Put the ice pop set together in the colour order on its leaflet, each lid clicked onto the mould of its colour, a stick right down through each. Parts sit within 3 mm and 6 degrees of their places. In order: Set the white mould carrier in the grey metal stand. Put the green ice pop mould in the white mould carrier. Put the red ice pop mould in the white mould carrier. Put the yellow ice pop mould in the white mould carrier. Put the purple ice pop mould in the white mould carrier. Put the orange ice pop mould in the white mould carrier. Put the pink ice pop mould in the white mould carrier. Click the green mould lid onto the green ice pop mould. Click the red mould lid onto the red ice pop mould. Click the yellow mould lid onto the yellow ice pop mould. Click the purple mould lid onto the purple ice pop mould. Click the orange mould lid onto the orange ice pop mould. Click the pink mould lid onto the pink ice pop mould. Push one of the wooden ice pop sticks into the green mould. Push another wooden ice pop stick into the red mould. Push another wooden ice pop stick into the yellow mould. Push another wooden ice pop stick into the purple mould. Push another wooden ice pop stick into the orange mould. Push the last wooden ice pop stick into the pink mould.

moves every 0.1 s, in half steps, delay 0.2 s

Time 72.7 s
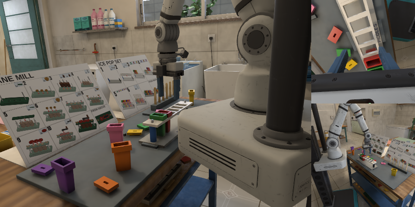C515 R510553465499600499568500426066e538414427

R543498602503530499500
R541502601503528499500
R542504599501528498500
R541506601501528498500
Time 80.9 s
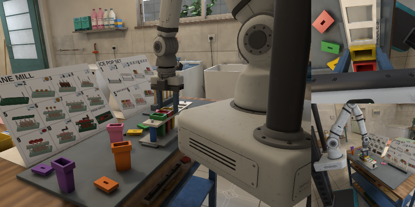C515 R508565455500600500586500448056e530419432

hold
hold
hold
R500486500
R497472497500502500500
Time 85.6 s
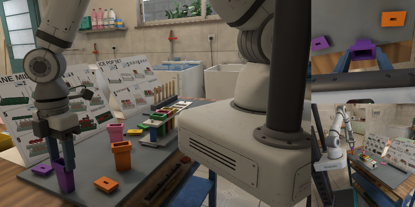C515 R442569372500600500580499440051e494434381

hold
R502486501
R503470503
R513446516
R526430532500498500500
R542428551
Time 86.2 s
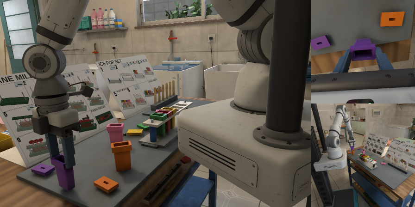C515 R443566372500600500580499440051e496432381

R551438566500498500500
R557452573
R561462579503498499500
R564468582503496499500
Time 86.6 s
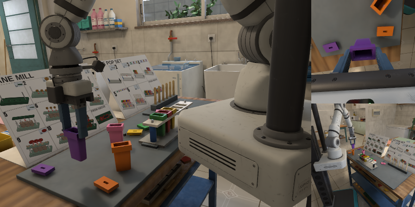C515 R451552383500600499581500441051e509420388

R564474582
R566480583501498498500
R566484583501498498500
R566486583
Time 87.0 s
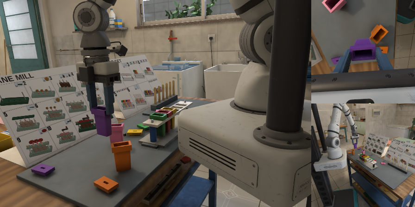C515 R464545400500600499582500442051e522413395

R567488585503498499500
R567492585503496499500
R567494585
R567496585501498498500
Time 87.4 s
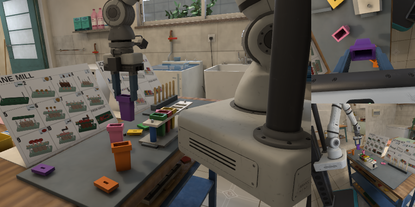C515 R478541418500600499583500443051e533409402

R567498585501498498500
R564500586
R564504586503498499500
R565508585503496499500
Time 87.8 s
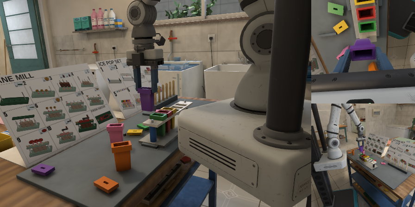C515 R492540436500600499584499445051e540408407

R564510582
R555512572501498498500
R543514559501498498500
R528516537
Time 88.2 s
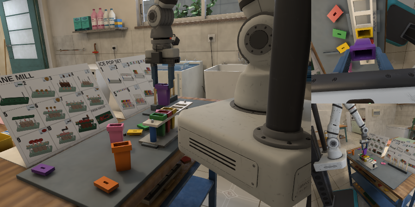C515 R506542454500600499585500447051e544408414

R515514521502498501500
R507508509
hold
hold
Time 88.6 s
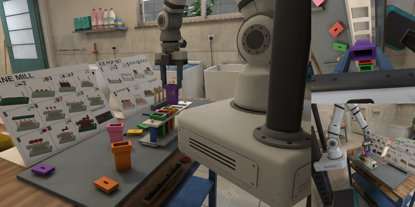C515 R513545463500600500585500448051e544410420

hold
R498514499
R496530498
R496546498
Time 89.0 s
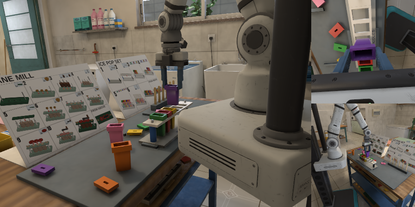C515 R513545463500600500585500448051e544410421

R498554499
R500554500
R500550500
R500542500
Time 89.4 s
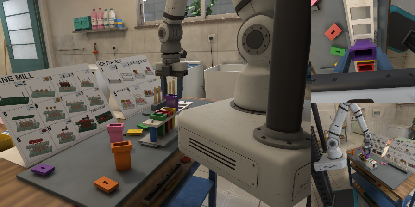C515 R512556463500600500585500448051e539414428

R500532500
R500522500
R500512500
R500506500
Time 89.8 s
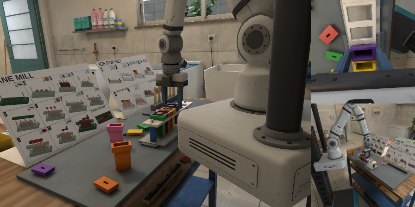C515 R512564463500600500585500448051e534419435

hold
hold
R500502500
R500500500500500500515
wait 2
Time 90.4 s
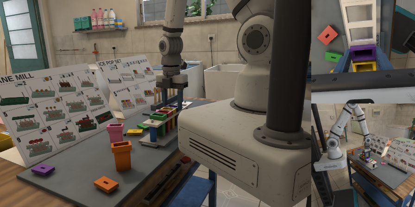C515 R512565463500600500585500448051e533420436

hold
hold
hold
R500486500500498500500
R498472495500496500500
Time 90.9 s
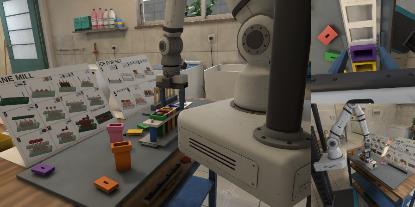C515 R512565463500600500585500448066e533420436

R487462473500488500500
R473458450500478500500
R460466430500474500500
R454478417500474500500
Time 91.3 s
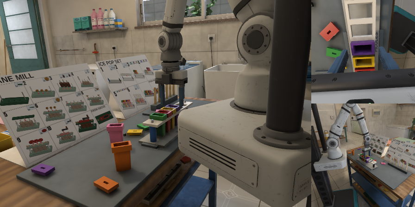C515 R511560461500600500588500452066e535417431

R451488409498474499500
R450492406498476499500
R449498408499476502500
R449502408499476502500
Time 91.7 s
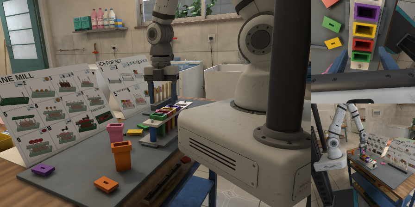C515 R502555444500600500595500470066e533412418

R449504408497478501500
R449506408498478499500
R449510408498478499500
R449512408497476501500
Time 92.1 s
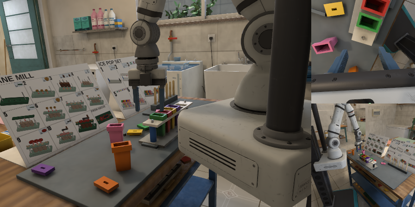C515 R491555424500600500599500487066e528412408

R449514408499476502500
R451518413499476502500
R460520428497476501500
R471518445498478499500
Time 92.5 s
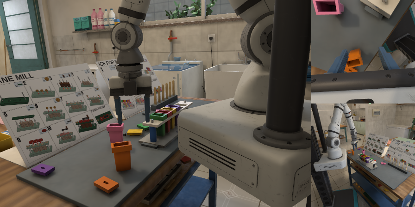C515 R481557404500600500600500504066e520414398

R481514466498484499500
R491510485499490502500
R497506497499496502500
hold
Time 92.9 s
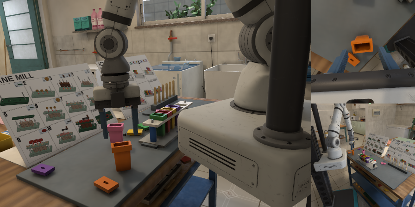C515 R474561392501600500598499520066e513418392

hold
hold
R500508504
R501520507500498500500
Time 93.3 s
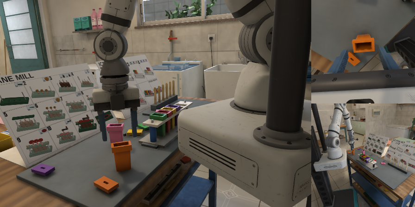C515 R474561392500600500598500522066e513418392

R500530506
R501532503
R500524500
R500514500
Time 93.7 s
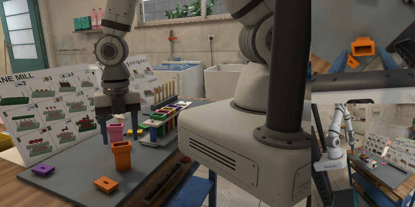C515 R474565393500600500597500523066e509420393

R500506500
hold
hold
R500500500500500500476
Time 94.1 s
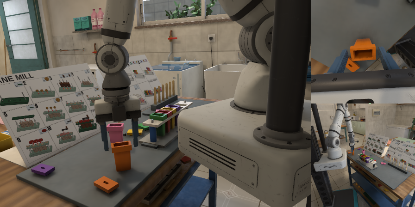C515 R474569393500600500597500522066e506423393

hold
hold
hold
hold
hold
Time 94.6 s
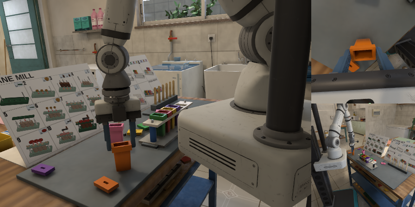C515 R474569393500600500597500522052e506423393

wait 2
R500486500500502500500
R503470503500504500500
R511448520500510500500
R523432539500518500500
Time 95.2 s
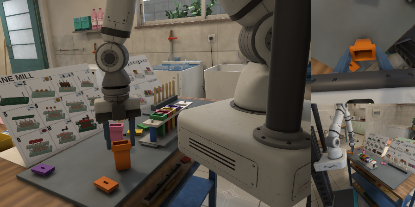C515 R474567393500600500598500522051e507422393

R534432559500522500500
R542442573500522500500
R547452582501522498500
R549460587501522498500
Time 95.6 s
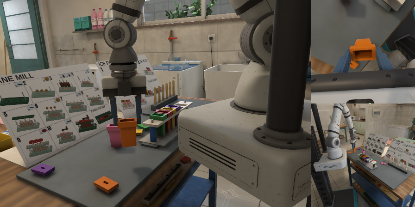C515 R479554402499600499600501508051e521414396

R551468588501520498500
R550472589503520499500
R551476592503520499500
R553480593501520498500
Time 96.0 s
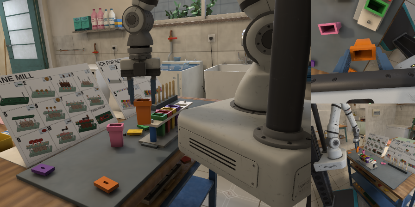C515 R490545421500600499600500493051e535408403

R553484593501520498500
R553488593503522499500
R552492595503522499500
R552494595503522499500
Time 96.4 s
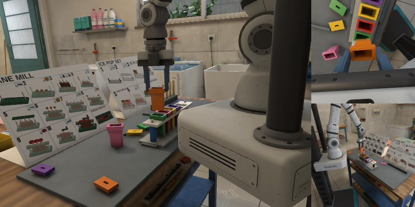C515 R501541440500600499597500477051e543407407

R551500592501522498500
R550506589501524498500
R542514577501522498500
R534520559503520499500
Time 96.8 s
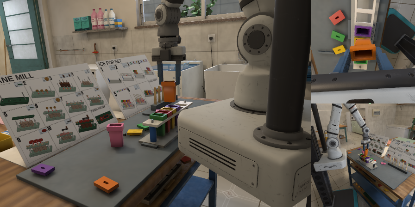C515 R511540460499600499592500461051e547408415

R521522534503516499500
R508518516501510498500
hold
hold
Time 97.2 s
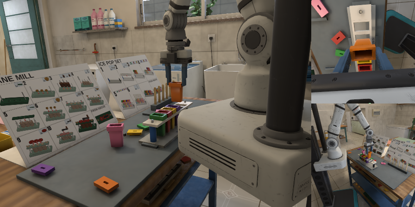C515 R518544471500600500586500449051e546410423

hold
hold
hold
R499514502
R499530502
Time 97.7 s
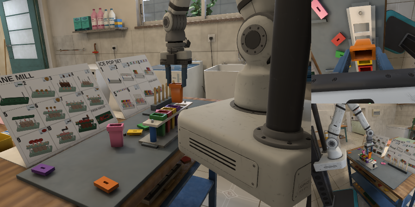C515 R517545471500600500586499448051e546411425

R499546502
R500556500
R500556500502500501500
R500552500
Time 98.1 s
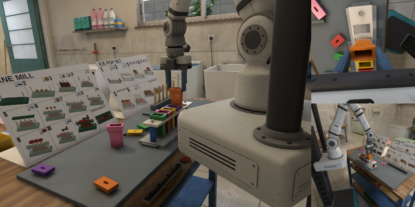C515 R517551472501600499586499448051e543413430

R501544498
R501534498
R500522500
R500512500
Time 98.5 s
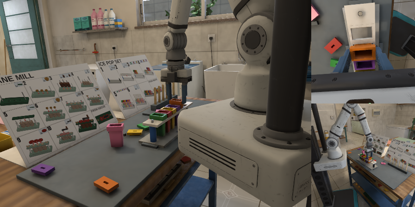C515 R517562472500600500586500448051e538419438

hold
hold
hold
R500502500500500500515
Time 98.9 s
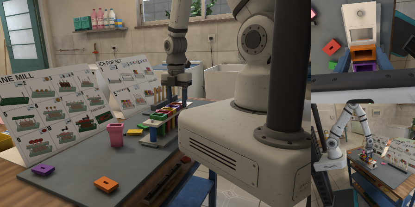C515 R517565472500600500586500448051e537421440

hold
R500500500
hold
hold
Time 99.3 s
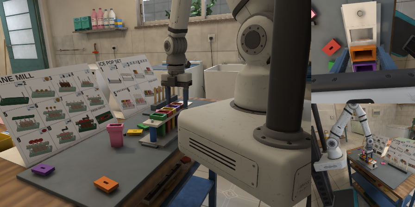C515 R517565472500600500586500448066e537421440

hold
R500488500
R497474497500498500500
R481460484500492500500
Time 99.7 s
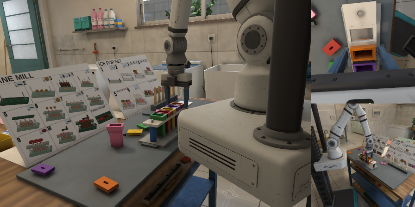C515 R517565472500600500586500448066e537421440

R461456469500486500500
R441464454500482500500
R427476445498480499500
R421488440498482499500
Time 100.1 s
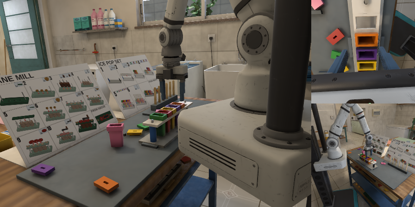C515 R511557467500600500589500455066e538416433

R418494436500482500500
R418500436499482502500
R418504436499484502500
R419508439499484502500
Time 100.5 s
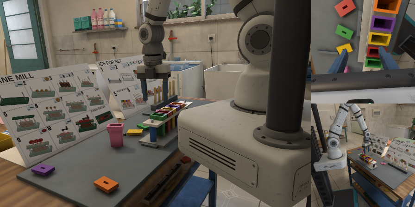C515 R495554454501600500595499468066e531415424

R419512439499482502500
R421514440497482501500
R425516441497484501500
R434518450499484502500
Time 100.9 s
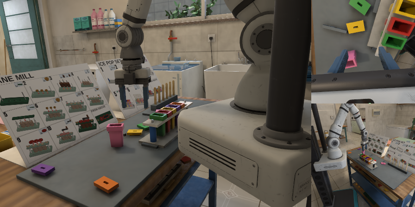C515 R477556440500600500598500480066e521417418

R449520462500484500500
R469516476500488500500
R483512489499492502500
R493506495
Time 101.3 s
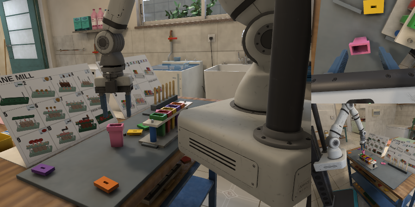C515 R465560430501600500600499492066e511422413

hold
hold
hold
R501510503
R501522503
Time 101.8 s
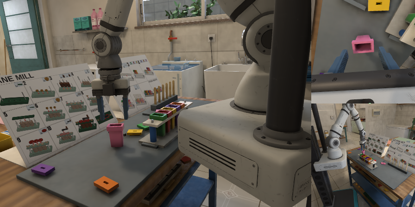C515 R463561429500600500600500494066e509423413

R501532503
R500532500
R500524500
R500514500
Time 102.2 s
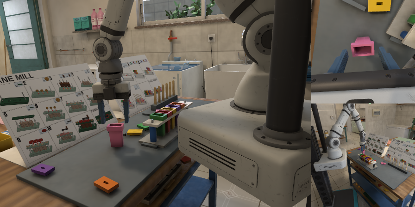C515 R464565430500600500600500494066e507425414

R500508500
hold
hold
R500498500500500500476
